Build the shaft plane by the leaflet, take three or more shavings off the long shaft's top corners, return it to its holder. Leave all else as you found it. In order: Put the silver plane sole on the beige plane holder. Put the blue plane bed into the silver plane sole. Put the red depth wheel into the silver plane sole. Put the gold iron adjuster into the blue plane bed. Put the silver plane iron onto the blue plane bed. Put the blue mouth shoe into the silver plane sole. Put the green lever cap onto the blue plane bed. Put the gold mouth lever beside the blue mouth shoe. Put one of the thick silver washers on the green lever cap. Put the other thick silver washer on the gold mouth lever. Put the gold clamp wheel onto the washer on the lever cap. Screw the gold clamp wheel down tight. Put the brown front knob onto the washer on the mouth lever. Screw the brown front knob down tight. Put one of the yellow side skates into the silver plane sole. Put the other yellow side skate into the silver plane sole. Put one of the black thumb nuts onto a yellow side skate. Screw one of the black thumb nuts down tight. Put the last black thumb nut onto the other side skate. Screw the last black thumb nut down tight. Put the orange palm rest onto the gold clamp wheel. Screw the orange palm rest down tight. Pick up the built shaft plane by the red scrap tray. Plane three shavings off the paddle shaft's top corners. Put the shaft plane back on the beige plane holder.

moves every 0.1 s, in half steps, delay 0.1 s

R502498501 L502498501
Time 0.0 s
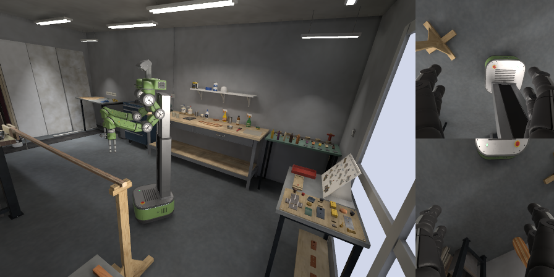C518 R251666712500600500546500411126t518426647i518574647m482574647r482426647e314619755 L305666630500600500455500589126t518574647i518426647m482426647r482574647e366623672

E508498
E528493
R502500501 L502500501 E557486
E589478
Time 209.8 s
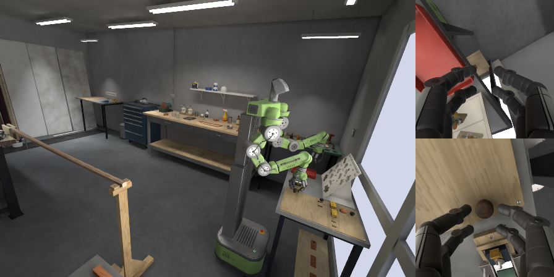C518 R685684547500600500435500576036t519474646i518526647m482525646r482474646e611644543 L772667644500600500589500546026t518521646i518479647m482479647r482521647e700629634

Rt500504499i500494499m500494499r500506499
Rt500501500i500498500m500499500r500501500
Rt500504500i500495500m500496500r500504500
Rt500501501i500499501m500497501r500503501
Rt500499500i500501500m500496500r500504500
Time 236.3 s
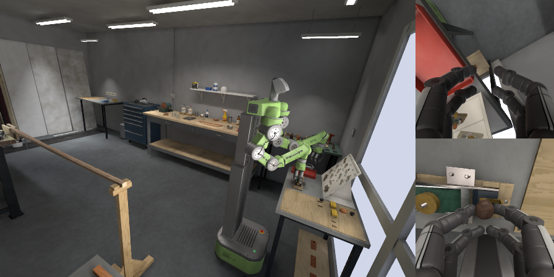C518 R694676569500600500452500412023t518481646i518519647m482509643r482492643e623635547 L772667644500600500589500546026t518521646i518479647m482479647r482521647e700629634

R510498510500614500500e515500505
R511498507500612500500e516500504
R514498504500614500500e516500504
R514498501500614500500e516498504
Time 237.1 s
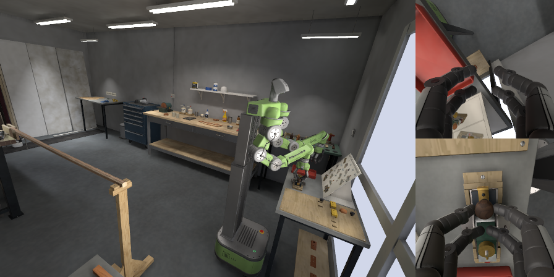C518 R700676571500600500421500561022t518481647i518519647m482509643r482492643e629636549 L772668644499600500589501546026t518521646i518479647m482479647r482521647e700630634

R505498485500614500500e506500499
R503500482500614500500e503502498
R499500482500614500500e501500497
R495498482499612498500e495498496
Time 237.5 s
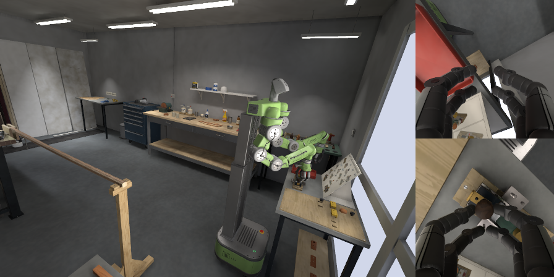C518 R702677567500600500495500600022t518480647i518519647m482509643r482492643e631636548 L772667644500600500589500546026t518521646i518479647m482479647r482521647e700629634

R493498483499612498500e493500495
R489500485500614500500e494502497
R486500487500614500500e491502496
R482498489500614500500e488502495
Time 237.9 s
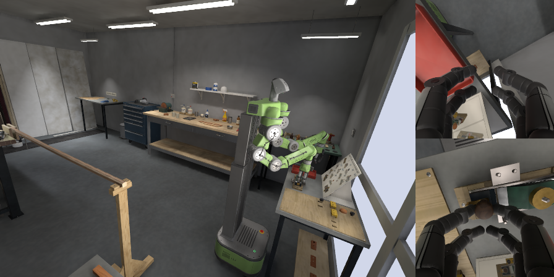C518 R701677564500600500572500569022t518480647i518519647m482509643r482492643e629636547 L772667644500600500589500546026t518521646i518479647m482479647r482521647e700629634

R482498492500614500500e486500496
R480500498500614500500e486498496
R481500499500608500500e487504498
R483500503500596500500e493508500
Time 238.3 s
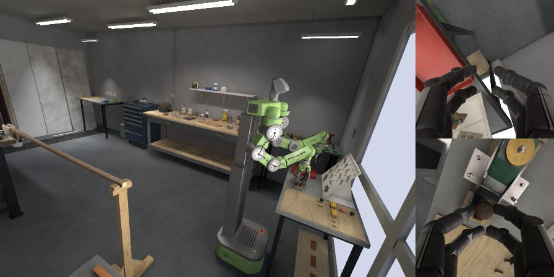C518 R697677563500600500600500491022t518480647i518519647m482509643r482492643e626636546 L772667644499600500589500546026t518521646i518479647m482479647r482521647e700629634

R488498502500568500500e496512500 Le502500499
R492498502500532500500e500506500
hold
R497500499
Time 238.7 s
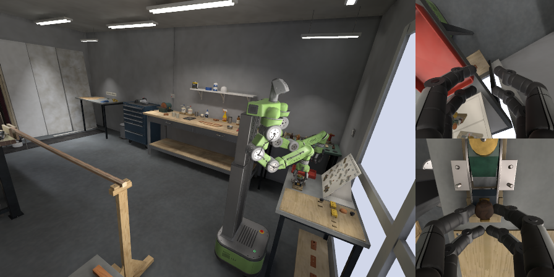C518 R696677563500600499587500451022t518480647i518519647m482509643r482492643e624638546 L773667644499600500589501546026t518521646i518479647m482479647r482521647e700629634

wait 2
Rt500504499i499494498
Rt500499500i500499500
Ri500501500m500501500r500499500
Rt500498500i500502500m500502500r500498500
Rt500498500i500502500m500503500r500497500
Rt500497500i500503500m500504500r500496500
